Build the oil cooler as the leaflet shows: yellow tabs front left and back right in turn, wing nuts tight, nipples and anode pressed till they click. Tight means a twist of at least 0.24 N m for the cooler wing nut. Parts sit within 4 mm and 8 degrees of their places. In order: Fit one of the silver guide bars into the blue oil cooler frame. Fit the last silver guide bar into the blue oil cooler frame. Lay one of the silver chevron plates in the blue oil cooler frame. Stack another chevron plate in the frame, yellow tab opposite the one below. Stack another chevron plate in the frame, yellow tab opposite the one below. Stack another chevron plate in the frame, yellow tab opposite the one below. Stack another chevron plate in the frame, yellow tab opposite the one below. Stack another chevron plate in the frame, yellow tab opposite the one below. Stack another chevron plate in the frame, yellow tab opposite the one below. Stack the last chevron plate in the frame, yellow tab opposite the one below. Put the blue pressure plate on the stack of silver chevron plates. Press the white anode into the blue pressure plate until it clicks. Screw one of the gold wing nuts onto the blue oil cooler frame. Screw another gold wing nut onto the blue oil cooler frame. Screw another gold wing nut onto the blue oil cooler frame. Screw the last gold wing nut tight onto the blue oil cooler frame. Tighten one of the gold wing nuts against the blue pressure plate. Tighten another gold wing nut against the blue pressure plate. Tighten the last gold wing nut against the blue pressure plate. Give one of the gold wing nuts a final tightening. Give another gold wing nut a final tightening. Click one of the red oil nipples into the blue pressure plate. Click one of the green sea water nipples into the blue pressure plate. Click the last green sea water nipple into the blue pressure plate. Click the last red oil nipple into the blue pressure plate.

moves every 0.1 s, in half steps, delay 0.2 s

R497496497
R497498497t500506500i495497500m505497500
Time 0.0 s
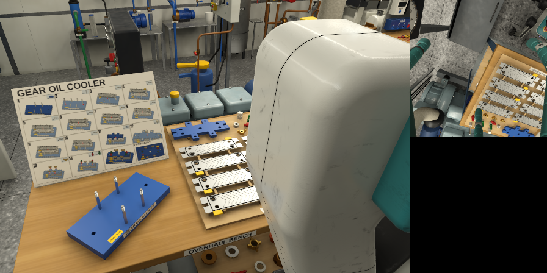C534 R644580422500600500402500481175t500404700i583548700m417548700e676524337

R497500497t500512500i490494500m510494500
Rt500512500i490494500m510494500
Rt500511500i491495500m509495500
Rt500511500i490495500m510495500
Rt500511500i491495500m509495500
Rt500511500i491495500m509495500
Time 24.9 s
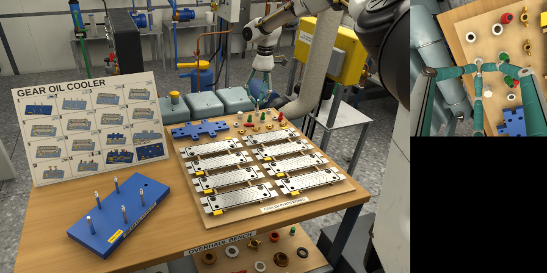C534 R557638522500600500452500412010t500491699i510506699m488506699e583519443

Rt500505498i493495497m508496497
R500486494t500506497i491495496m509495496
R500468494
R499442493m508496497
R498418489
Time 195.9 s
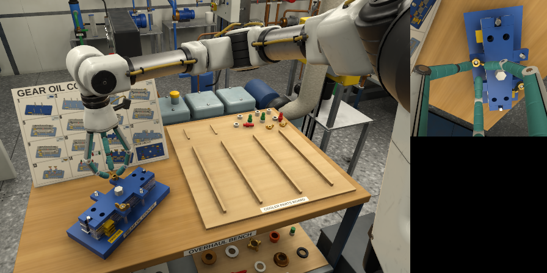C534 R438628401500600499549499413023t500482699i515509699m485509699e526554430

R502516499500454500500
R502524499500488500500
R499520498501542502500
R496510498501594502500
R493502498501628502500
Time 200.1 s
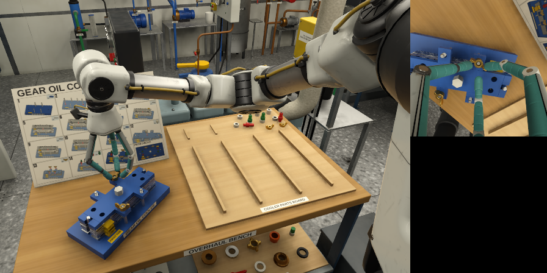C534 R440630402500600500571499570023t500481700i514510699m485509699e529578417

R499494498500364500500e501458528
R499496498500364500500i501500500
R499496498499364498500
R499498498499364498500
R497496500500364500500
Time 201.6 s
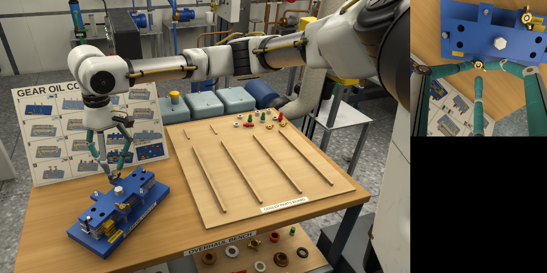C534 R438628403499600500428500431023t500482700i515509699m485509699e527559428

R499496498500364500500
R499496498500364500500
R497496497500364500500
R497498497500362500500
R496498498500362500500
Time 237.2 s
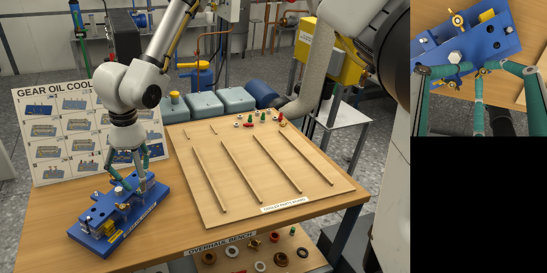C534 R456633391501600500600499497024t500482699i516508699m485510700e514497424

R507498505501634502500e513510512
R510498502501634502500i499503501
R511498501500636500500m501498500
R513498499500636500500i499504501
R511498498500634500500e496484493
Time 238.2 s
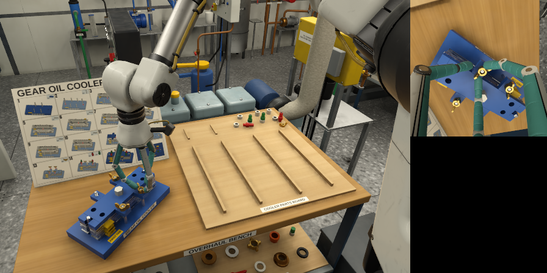C534 R460633393500600500449500414023t500482699i515508699m484509700e516495425

R505498488500634500500
R504498486500634500500
R502498487500636500500m501500500
R499498487500636500500i501504501
R498498489500634500500
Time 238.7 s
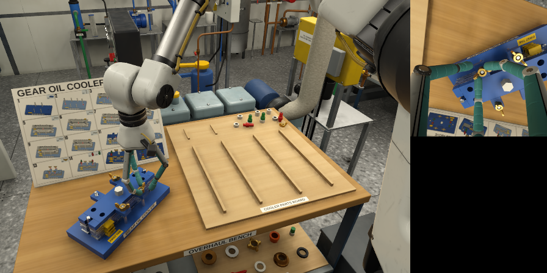C534 R461633391500600500400500501023t500482699i515509699m484509699e516496426

R495498491500634500500
R493498492500634500500i501503501e491496492
R493498492500636500500e488492489
R492498494501634502500
R492498497501634502500m502498499
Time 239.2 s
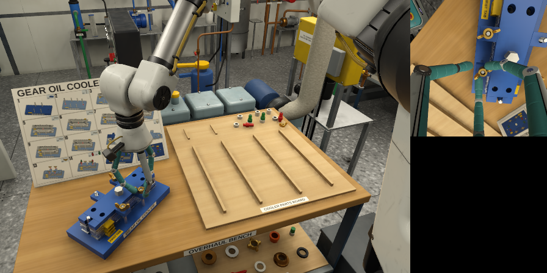C534 R460633389500600500451500587024t500482699i515510700m484510700e515497425

R493498498500626500500
R497498500500590500500i500502500
hold
Ri500501500m501497499
Ri500501500
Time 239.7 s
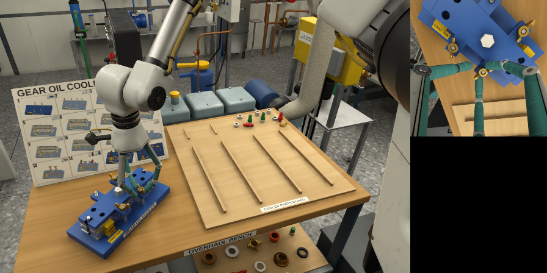C534 R458633389500600500537500593024t500482699i516510700m485510699e513496424

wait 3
Ri499501500m501498500
R503498497
hold
hold
R505482496500478500500
R506470498500450500500i498501499m500497500
R506468498500414500500m500498500
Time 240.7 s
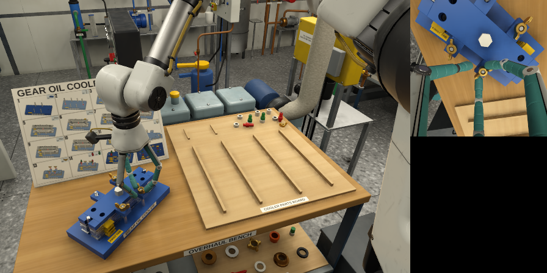C534 R458633389500600500538500593024t500482699i516509700m485509699e513496424

R504478499500388500500i499499500
R503490500500370500500i501499500m500502500
R501494502500364500500
R503496503500364500500
R504498502500364500500m499501500
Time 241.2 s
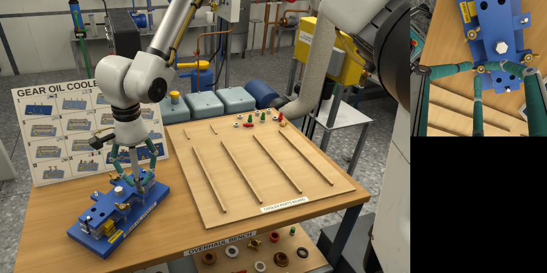C534 R458629389500600500464500593022t500482699i515509699m485508699e516493424

R504498502500364500500
R501498502500364500500
R501498502500364500500
R501498502500364500500
R501498502501362502500
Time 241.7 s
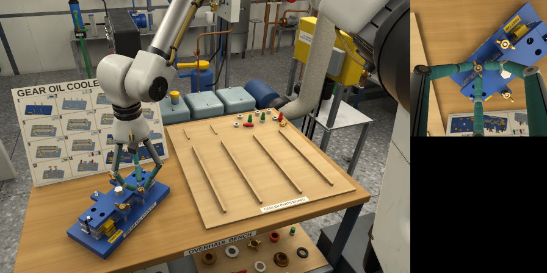C534 R459629390500600500401500515023t500482699i515509699m484509699e516493425

R503496503501362502500
R504496502500362500500
R504496502500364500500
R501498502500364500500
R501498502500364500500
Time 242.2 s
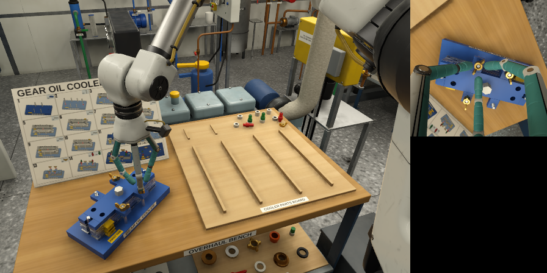C534 R459629391500600499439499421024t500482699i515509699m484509699e517492425

R503498500500364500500
R504498502501364502500
R504498502501364502500
R503498503501362502500e505508506
R501496502500362500500
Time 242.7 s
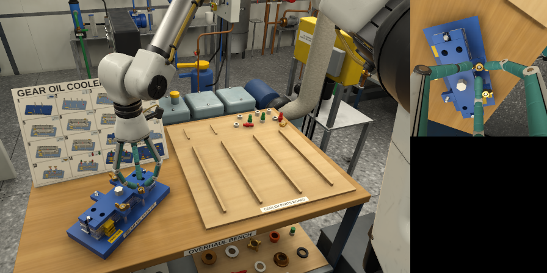C534 R459629392500600499539499408024t500482699i515509699m484509699e517492425

R501496502500364500500
R503496500500364500500
R503498500501368502500
R503500500501390502500
R502506499500420500500
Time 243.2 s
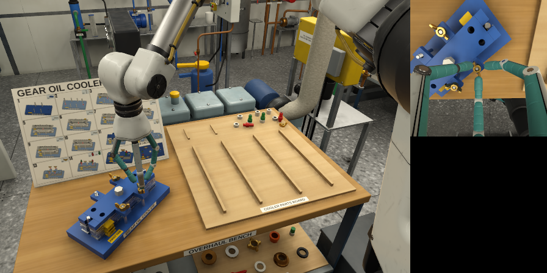C534 R459629393501600499599499489024t500482699i515509699m484509699e518493426

R503518497500456500500
R503526497500488500500
R506522498500542500500
R507510496500590500500
R509502492500622500500e509512511
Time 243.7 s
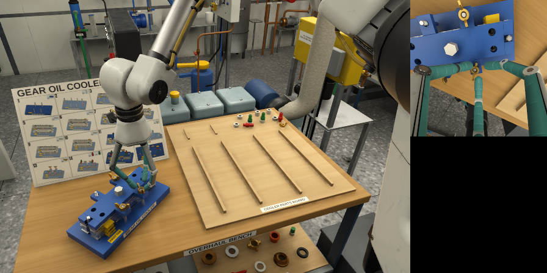C534 R459632393501600500595499532024t500482699i515509699m484509699e516494425

R511498491500634500500m500499500e509512511
R509498489500636500500t500501500e508512509
R506498489500636500500e505510506
R505498488502636499500t500502500m498498501e501512504
R502498487502636499500m498497501
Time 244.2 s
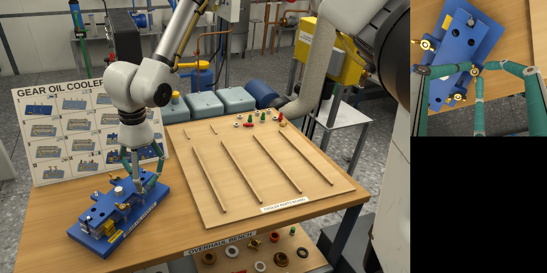C534 R460633392500600499587499451024t500481700i515509699m486510699e517496426

R499498487500636500500m498497500
R498498489500636500500e487490488
R496498490500636500500t500502499e485486486
R495498491500636500500
R493498492500636500500
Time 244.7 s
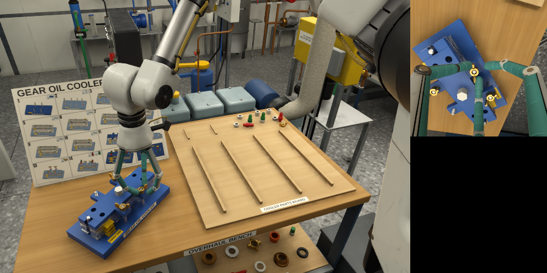C534 R460633390500600499501499400024t500481700i515509699m485509700e516497426

R493498495500636500500t500502500
R493498495500636500500
R493498498500636500500m499497500
R493498501500636500500
R494498502500636500500
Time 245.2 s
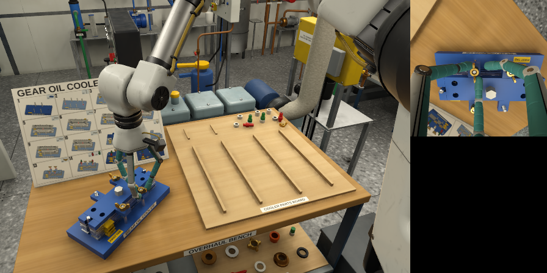C534 R458633389500600500409500459023t500482700i515509699m484509700e514496425

R495498504500636500500t500502499e502516506
R497498505500634500500
R498498507500634500500
R501498507500636500500
R502498506500636500500t500501500e500502500
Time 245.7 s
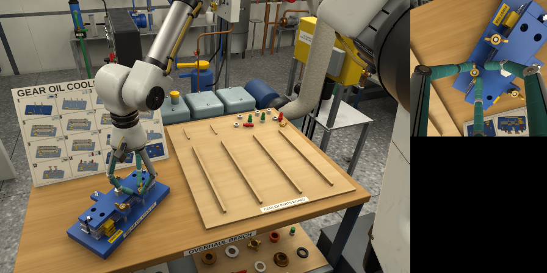C534 R457633390500600500419500558023t500483699i515509699m484509700e514498425

R504498507500636500500e496486493
R505498506501636502500
R507498505501628502500
R507498502500588500500t500501500
R504498499500544500500
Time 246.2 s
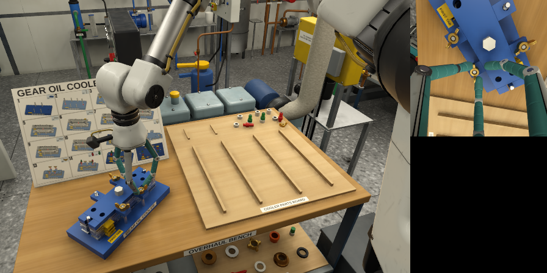C534 R457634392500600500510500599023t500483699i515509699m485509700e514496424

hold
Rt500500499
hold
R503496497500498500500t500497500i502501501m496499500
R502492496500488500500t500494501i505503501m493501500
R502488496500480500500m492501500
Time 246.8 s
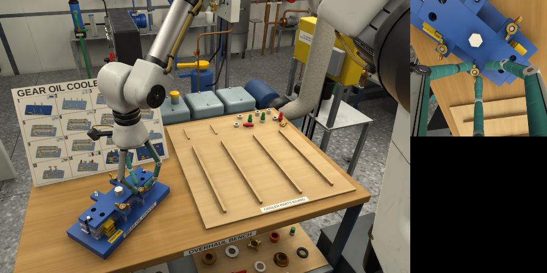C534 R457634393500600500538500592023t500482699i515509699m485509700e514496425

R504476499500482500500t500497500m493501500
R512464505500488500500
R535466528500494500500m499500500
R562476552500494500500m502501500
R589490576502492499500m503501500
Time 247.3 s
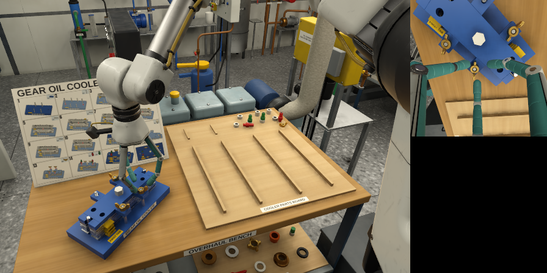C534 R457631393500600500529500596035t500476700i520512700m477510699e517494425

R604494587500490500500m503501500
R605498586500488500500
R598498578502488499500
R590500572502488499500e620526530
R586500568502488499500e582474505
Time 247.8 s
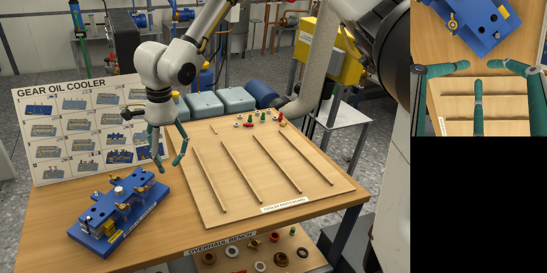C534 R476627409500600499522501598034t500476699i520512700m480512699e542497438

R586498568502488499500e549434486
R594496577503488497500e534414475
R604496587503488497500e534418472
R613496595502486499500e533426471
R617496599502484499500
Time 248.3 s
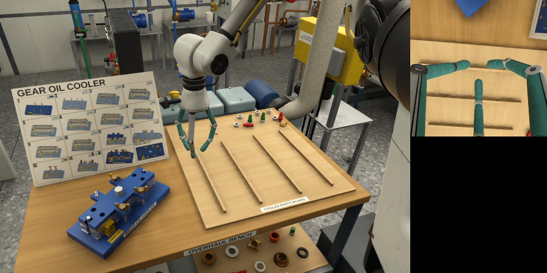C534 R495628426500600499512501599034t500476699i520512700m480512699e561491439

R619498598502484499500
R616498598502484499500
R617498597502484499500
R616498598502484499500
R617498597502484499500
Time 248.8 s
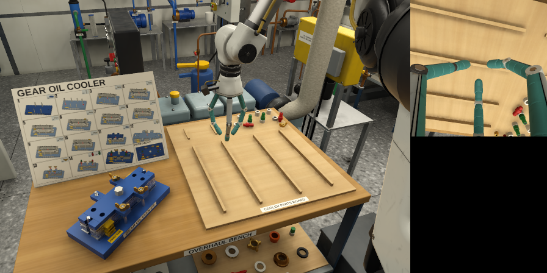C534 R521628448500600500501500600034t500476699i520512700m480512699e568476433

R616498595502484499500
R616498595502484499500
R616496595502484499500
R614498596502484499500
R616500595500484500500
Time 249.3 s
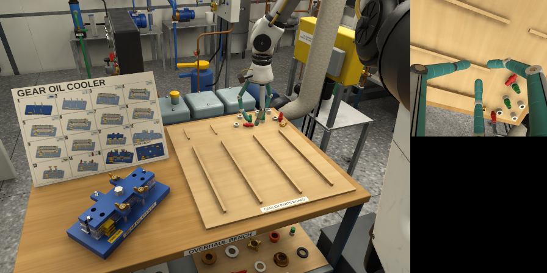C534 R546628471500600500489500599034t500476699i520512700m480512699e581477432

R612508593500486500500
R609520590502486499500
R588542572502488499500
R561562551500490497500
R531568526
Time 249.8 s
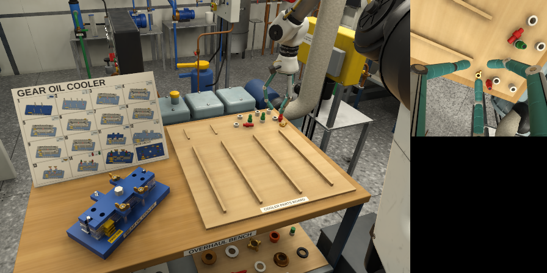C534 R569629491499600500479500598034t500476699i520512700m480512699e595487434

R514560509
R503536500
hold
R500502497
R500498497503500500500
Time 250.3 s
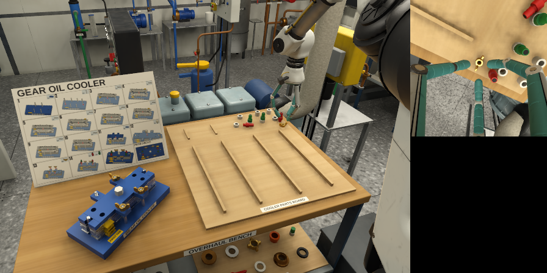C534 R580643500500600499473501596034t500476699i520512700m480512699e594500438

hold
hold
hold
hold
Re516522500
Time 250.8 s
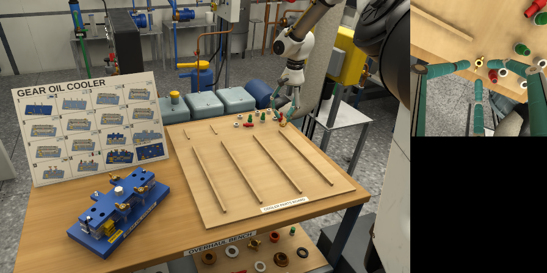C534 R580643500500600500473499596034t500476699i520512700m480512699e593500439

Re526528499
Re536532495
Re531534496
Re531536496
Re527536497
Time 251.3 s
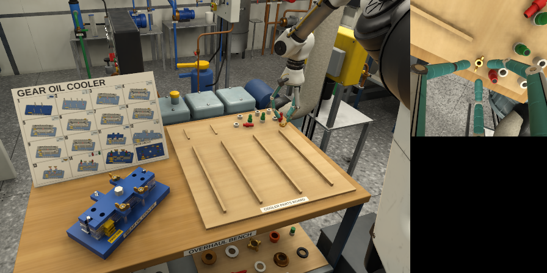C534 R580643500500600500473499596034t500476699i520512700m480512699e598502438

Re530536495
Re532540493
Re530544495
Re527540492
Re526544493
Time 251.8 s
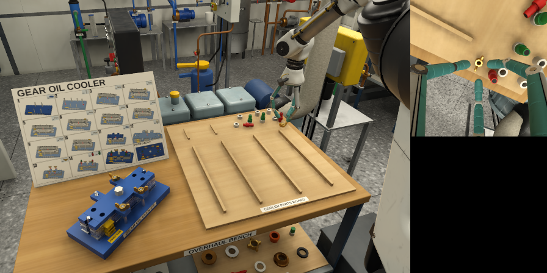C534 R580643500500600500473499596034t500476699i520512700m480512699e606507435

Re527550492
Re525548492
hold
hold
hold
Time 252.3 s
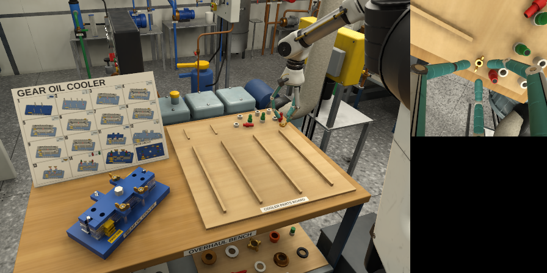C534 R580643500500600500473499596034t500476699i520512700m480512699e615515432

hold
R498514494
R496530493499500498500
R495542494
R496540495
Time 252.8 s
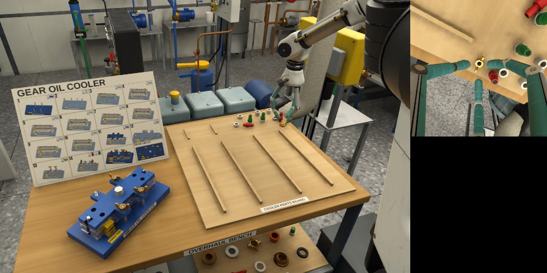C534 R580645500500600500473500596034t500476699i520512700m480512699e616516432

R500526497
hold
hold
R499496496
hold
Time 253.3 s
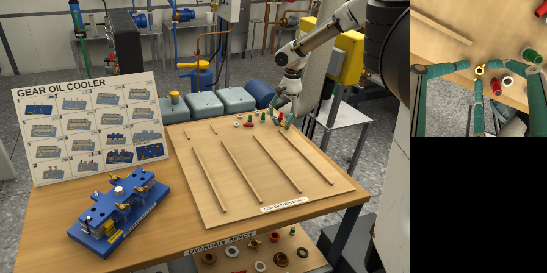C534 R580652500500600500473500596034t500476699i520512700m480512699e611519434

hold
hold
R498496494
hold
R496498495
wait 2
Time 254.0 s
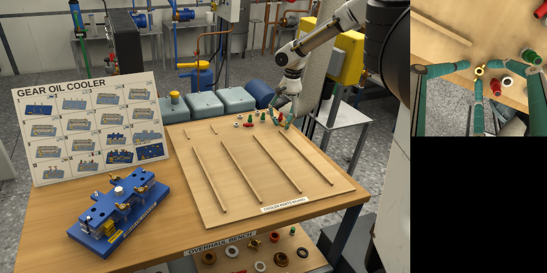C534 R580652500500600500473500596034t500476699i520512700m480512699e611519434

R499496496
Ri500500499
Ri499499499
Rt500505500i495497500m504498500
Ri496498500
Rt500505500i496498500m504498500
Rt500505500i496497500m504498500
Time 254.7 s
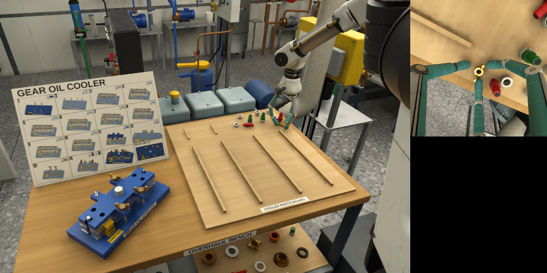C534 R579652500500600500473500596029t500479699i517510699m482511699e611519434

Rt500505500m504497500
Rt500505500i496497500m504497500
Rt500505500i496498500m504497500
Rt500500499i495497500m504497500
Rt500499500i500500499m505497500
